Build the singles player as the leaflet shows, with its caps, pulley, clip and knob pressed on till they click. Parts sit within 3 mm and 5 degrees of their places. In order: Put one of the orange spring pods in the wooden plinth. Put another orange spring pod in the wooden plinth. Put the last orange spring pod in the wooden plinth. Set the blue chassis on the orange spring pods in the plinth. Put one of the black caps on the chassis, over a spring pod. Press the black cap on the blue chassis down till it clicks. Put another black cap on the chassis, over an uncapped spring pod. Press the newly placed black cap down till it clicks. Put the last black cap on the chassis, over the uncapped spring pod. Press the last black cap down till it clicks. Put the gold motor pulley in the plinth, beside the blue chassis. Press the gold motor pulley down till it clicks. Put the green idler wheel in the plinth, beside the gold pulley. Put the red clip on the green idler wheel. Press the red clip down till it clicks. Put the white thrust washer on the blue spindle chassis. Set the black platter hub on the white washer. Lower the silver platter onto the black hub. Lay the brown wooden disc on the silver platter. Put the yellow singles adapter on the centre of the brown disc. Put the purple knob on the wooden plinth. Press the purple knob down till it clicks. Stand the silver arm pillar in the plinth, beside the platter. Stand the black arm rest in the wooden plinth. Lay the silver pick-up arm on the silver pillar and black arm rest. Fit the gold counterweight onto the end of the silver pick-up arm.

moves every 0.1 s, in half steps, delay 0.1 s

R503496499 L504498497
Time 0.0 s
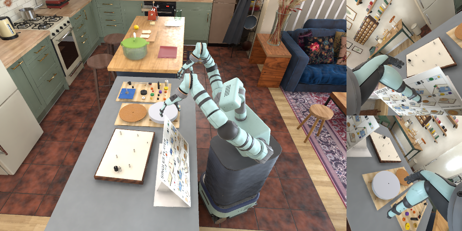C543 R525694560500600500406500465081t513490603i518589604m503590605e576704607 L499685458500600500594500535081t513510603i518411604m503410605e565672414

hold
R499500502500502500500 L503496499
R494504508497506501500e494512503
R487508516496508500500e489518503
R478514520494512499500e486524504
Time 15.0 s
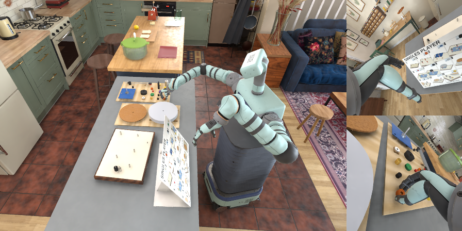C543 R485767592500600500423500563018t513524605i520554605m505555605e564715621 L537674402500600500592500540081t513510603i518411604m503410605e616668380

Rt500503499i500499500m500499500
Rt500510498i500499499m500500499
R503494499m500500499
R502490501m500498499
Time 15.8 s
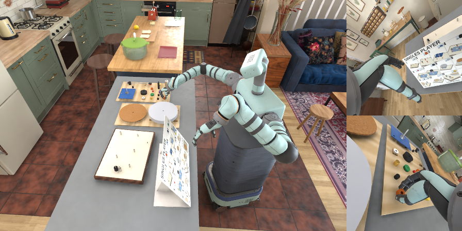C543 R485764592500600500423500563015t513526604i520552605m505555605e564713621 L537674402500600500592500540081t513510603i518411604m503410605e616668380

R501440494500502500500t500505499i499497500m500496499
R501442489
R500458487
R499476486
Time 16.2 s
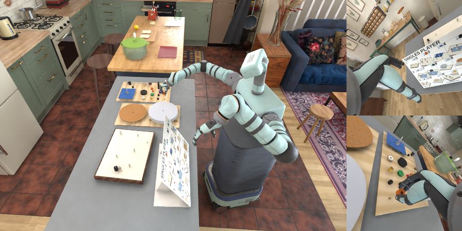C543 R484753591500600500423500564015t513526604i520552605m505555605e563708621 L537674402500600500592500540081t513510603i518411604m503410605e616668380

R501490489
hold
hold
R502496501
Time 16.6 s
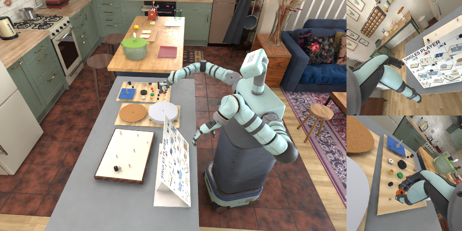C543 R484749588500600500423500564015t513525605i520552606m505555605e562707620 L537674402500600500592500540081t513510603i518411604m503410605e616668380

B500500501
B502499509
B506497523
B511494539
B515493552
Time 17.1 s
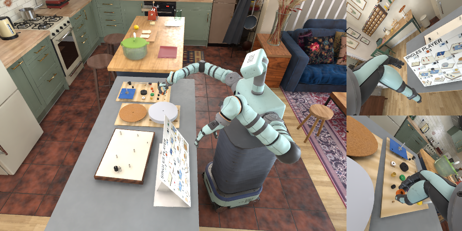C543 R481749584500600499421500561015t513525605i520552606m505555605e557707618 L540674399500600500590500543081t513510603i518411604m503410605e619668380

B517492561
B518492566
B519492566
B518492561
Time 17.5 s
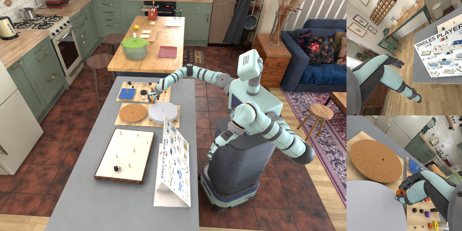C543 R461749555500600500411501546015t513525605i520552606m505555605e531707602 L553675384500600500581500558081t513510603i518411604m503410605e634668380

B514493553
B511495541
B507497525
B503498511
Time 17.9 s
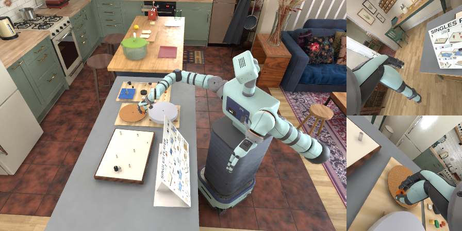C543 R449749526500600500405500531015t513525605i520552606m505555605e510707584 L567675372500600500571500571081t513510603i518411604m503410605e649668381

B502497512
B505494525
B508491541
B511488554
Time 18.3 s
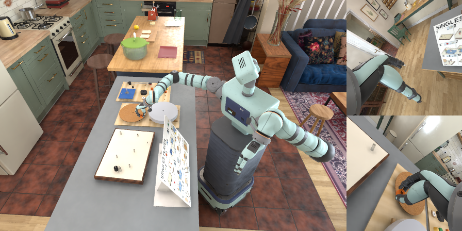C543 R447748517500600500403500526015t513525605i520552606m505555605e504707578 L574674370499600500567500575081t513510603i518411604m503410605e653668383

B513486562
B514485566
B514486566
B512487561
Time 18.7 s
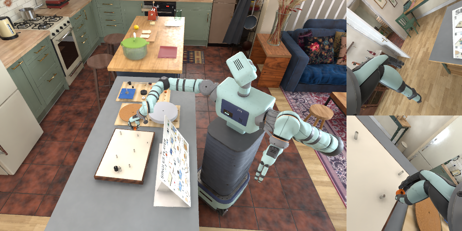C543 R440749485501600500400501508015t513525605i520552606m505555605e485707556 L591675364500600500552500585081t513510603i518411604m503410605e668668392

B510489552
B508491538
B505495523
hold
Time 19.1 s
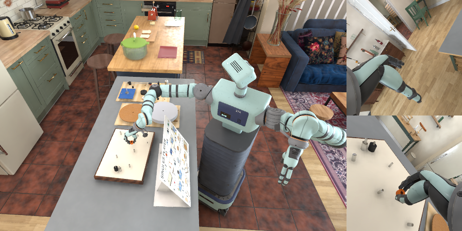C543 R440749458500600500400500492015t513525605i520552606m505555605e473707535 L608674362500600500538500593081t513510603i518411604m503410605e680668402

hold
hold
hold
hold
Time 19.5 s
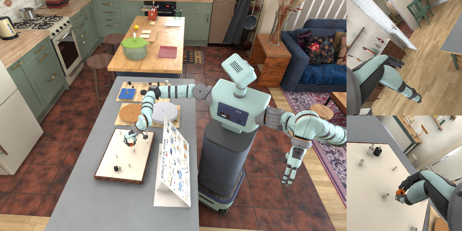C543 R440749455500600500400500490015t513525605i520552606m505555605e472707533 L610674362500600500536500593081t513510603i518411604m503410605e681668403

R506498494500502500500t499505499i500498499
R512496486
R518498480500504500500
R518502480500504500500
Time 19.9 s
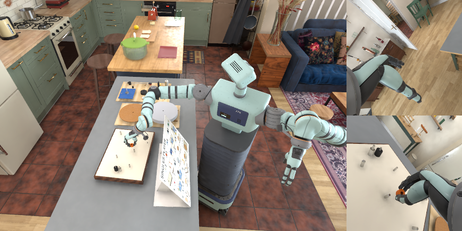C543 R441749454500600500400500491015t513525605i520552605m505555605e472708531 L610674362500600500536500593081t513510603i518411604m503410605e680668403

R510504490
R504506497
R502506501
hold
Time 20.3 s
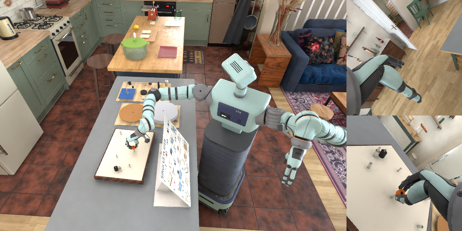C543 R443750451500600500400500493015t512525605i520552605m505555605e472709528 L610674362500600500536500593081t513510603i518411604m503410605e681668403

R501498503
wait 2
R504498502
R504500500501502503500
R505500498
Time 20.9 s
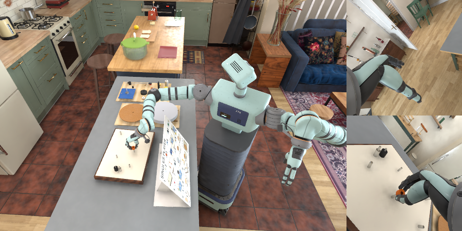C543 R443751451500600500400500493015t512525605i520552605m505555605e472710528 L610674362500600500536500593081t513510603i518411604m503410605e681668403

R504500500502500501500
R502502501
R502502501
R501504503t501506498m500496498
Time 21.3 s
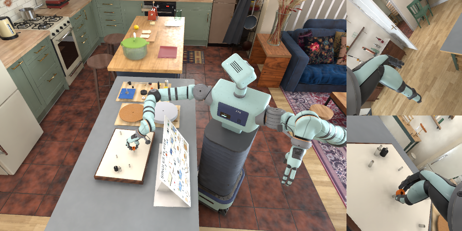C543 R444752450499600501400499494015t512525605i520552605m505555605e472710527 L610674362500600500536500593081t513510603i518411604m503410605e681668403

R501506503
R502504501
R502504501
hold
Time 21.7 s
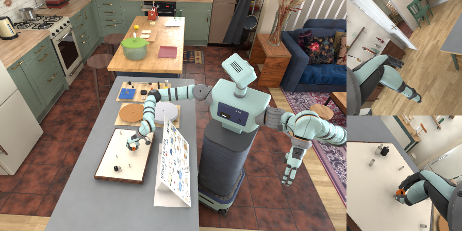C543 R444754450499600501400499494015t513525604i520552605m506554605e472711527 L610674362500600500536500593081t513510603i518411604m503410605e681668403

hold
hold
R501502503499500502500
R501510503
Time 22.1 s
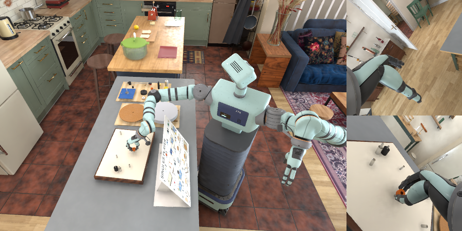C543 R444754450499600501400499494015t513525604i520552605m506554605e472711527 L610674362500600500536500593081t513510603i518411604m503410605e681668403

R501514503497500501500
R501514503t500505499m500498499
R501510503497500501500t500502500i500499500m500499500
R501506503t500499500i500501500m500501500
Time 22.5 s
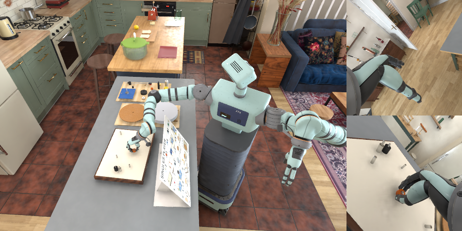C543 R444757450499600500400499494015t513525604i520552605m506554605e472713528 L610674362500600500536500593081t513510603i518411604m503410605e681668403

R501502503t500499500i500502500m500501500
Rt500498500i500503500m500502500
Rt500498500i500503500m500503500
R502494501t500497500i500503500m500503500
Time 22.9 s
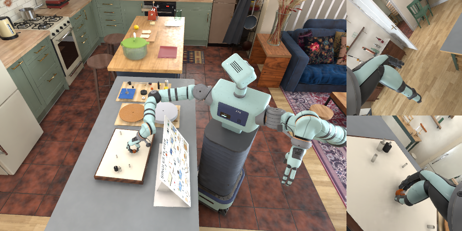C543 R444759451498600499400498494019t513523605i520553605m506555605e472713528 L610674362500600500536500593081t513510603i518411604m503410605e681668403

R502482501i500504500
R502468501
R502452501
R504442500500498500500t500498500i500503500m500502500
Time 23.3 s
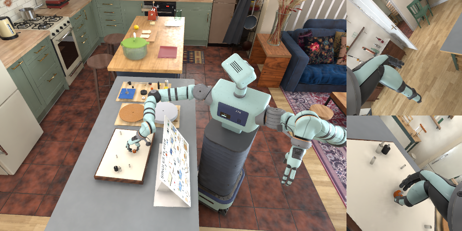C543 R444757451498600499400498494025t513520605i520557605m506558605e472712528 L610674362500600500536500593081t513510603i518411604m503410605e681668403

R508450498m500503500
R509466496t500498500
R506482497
hold
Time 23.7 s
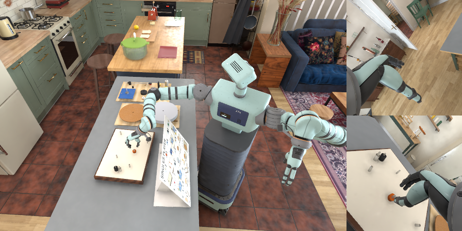C543 R445746450498600499400498493030t513519605i520560605m506561605e472708527 L610674362500600500536500593081t513510603i518411604m503410605e681668403

hold
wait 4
R502498501
hold
hold
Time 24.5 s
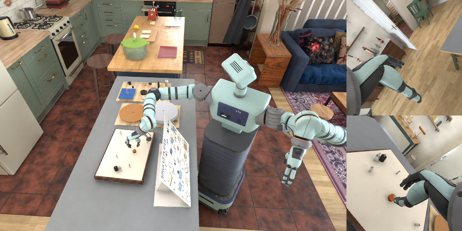C543 R445746449498600499400498493030t513518605i520561605m506561605e472708527 L610674362500600500536500593081t513510603i518411604m503410605e681668403

R502496501
hold
B496500492
B489500477
B482500461
B476501448
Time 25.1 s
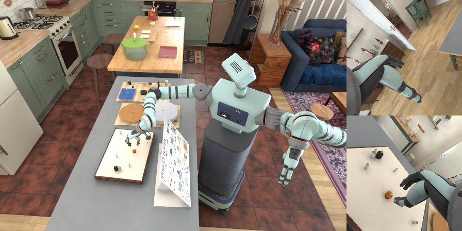C543 R444746455498600500400498496030t513518605i520561605m506561605e474708533 L606675362500600501539499592081t513510603i518411604m503410605e678668402

B471501439
B469501434
B469501433
B471501437
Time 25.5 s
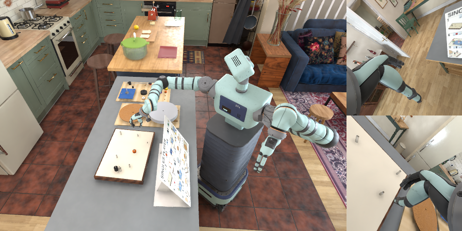C543 R444745497498600499401498514030t513518605i520561605m506561605e487707567 L587674377500600500555500583081t513510603i518411604m503410605e665668401

B475501446
B481501459
B488501474
B495500488
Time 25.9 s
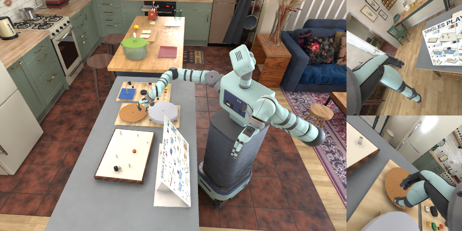C543 R451745533498600499405498530030t513518605i520561605m506561605e504708594 L572674391500600500568500573081t513510603i518411604m503410605e652668402

B495498489
B490495476
B483493460
B477491447
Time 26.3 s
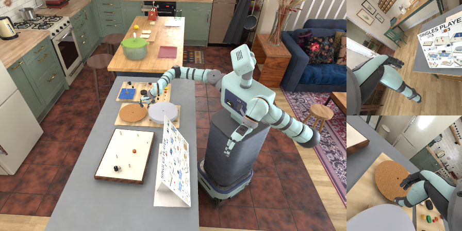C543 R453746543498600501407498536030t513518605i520561605m506561605e510708603 L565676394500600501572499569081t513510603i518411604m503410605e647668403

B473490438
B471489434
B471489434
B473490439
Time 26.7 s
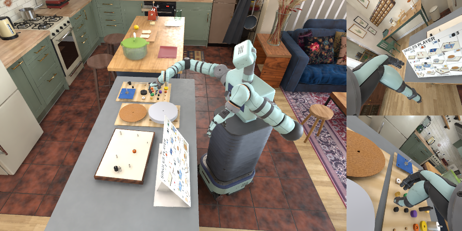C543 R464745580498600500413498550030t513518605i520561605m506561605e533707633 L553674416500600500582500557081t513510603i518411604m503410605e632668411

B478492449
B484494461
B490496477
R500498496501500498500
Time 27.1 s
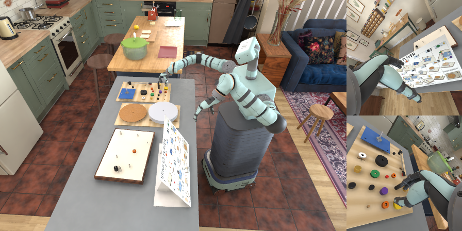C543 R484745619498600500424498565030t513518605i520561605m506561605e557708655 L540674441500600500591500541081t513510603i518411604m503410605e619668420

hold
hold
hold
R505494503
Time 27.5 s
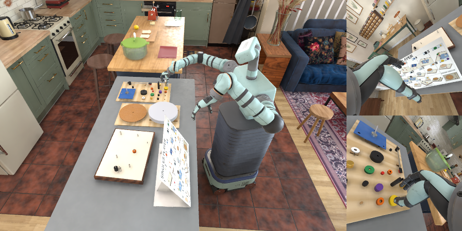C543 R485746621499600501425499566030t513518605i520561605m506561605e559708656 L539675442500600500592500540081t513510603i518411604m503410605e618668421

hold
hold
hold
R501504489
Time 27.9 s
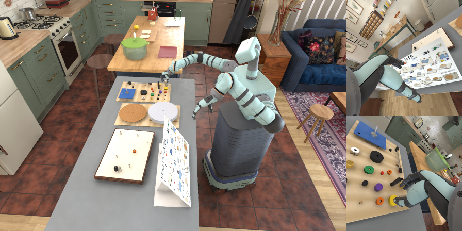C543 R485745621499600500425499566030t513518605i520561605m506561605e559708657 L539674443500600500592500540081t513510603i518411604m503410605e618668421

R504512480500498500500
R504530480
R504548484499496497500
R502548492
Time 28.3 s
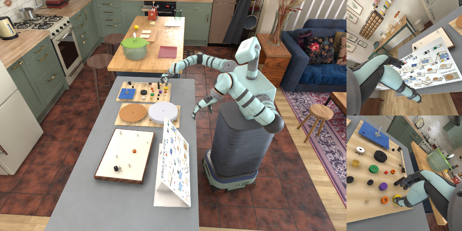C543 R485748618499600501424499565030t513518605i520561605m506561605e558710655 L539674442500600500592500540081t513510603i518411604m503410605e618668421

R502542496500498500500
R503530499
R504518500
R503508499
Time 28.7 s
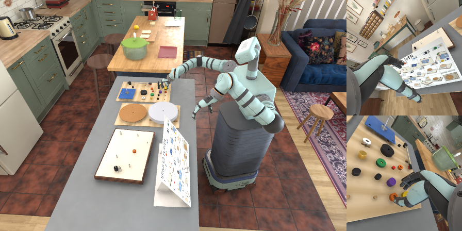C543 R486759617500600500423500564030t513518605i520561605m506561605e558715654 L539674442500600500592500540081t513510603i518411604m503410605e618668421

hold
hold
R502496501
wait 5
R504496502
hold
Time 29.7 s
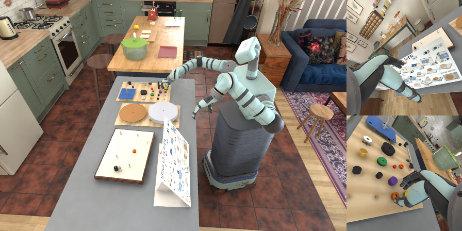C543 R486761617500600500423500564030t513518605i520561605m506561605e558715654 L539674442500600500592500540081t513510603i518411604m503410605e618668421

hold
hold
R502512501
R502524501
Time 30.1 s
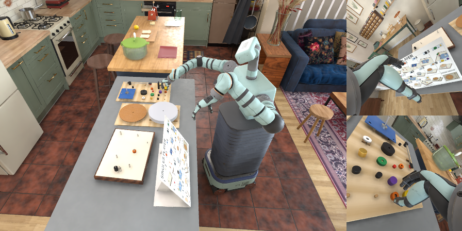C543 R486761617500600500423500564030t513518605i520561605m506561605e558715654 L539674442500600500592500540081t513510603i518411604m503410605e618668421

R504524502
R504520502t500504500i500497500m500498500
R503510499t500506500i500495500m500496500
R503502499i500495500m500496500
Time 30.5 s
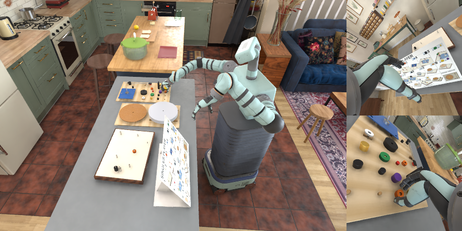C543 R486766617500600500423500564029t513519605i520560605m506561605e559718654 L539674442500600500592500540081t513510603i518411604m503410605e618668421

Rt500505500i500495500m500496500
R502498501t500504500i500495500m500496500
Rt499499500i500495500m500496500
Ri500495500m500496500
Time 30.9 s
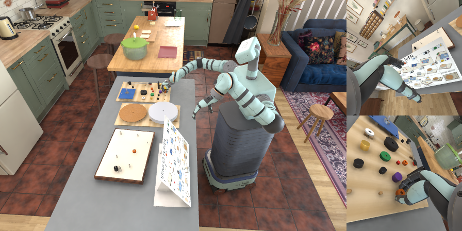C543 R486767617500600500423500564018t513524605i520553605m506555605e559718654 L539674442500600500592500540081t513510603i518411604m503410605e618668421

Rt500503499i500499500m499500500
Rt501509498i499499499m500500499
R503494499m500500499
R502490501i499498499m500498499
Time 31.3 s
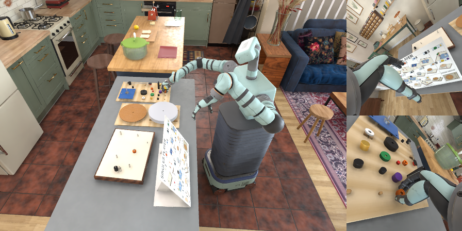C543 R486767617500600500423500564016t513524604i520552605m505555605e559718654 L539674442500600500592500540081t513510603i518411604m503410605e618668421

R502480501t500506499
R502470501
R500454500498496499500
R496436498500494500500
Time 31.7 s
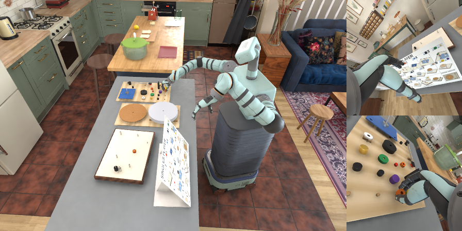C543 R486762617500600500423500563016t513525605i520552605m505555605e558717654 L539674442500600500592500540081t513510603i518411604m503410605e618668421

R484424491500492500500
R468418483500490500500
R451430473500490500500
R438448467500490500500
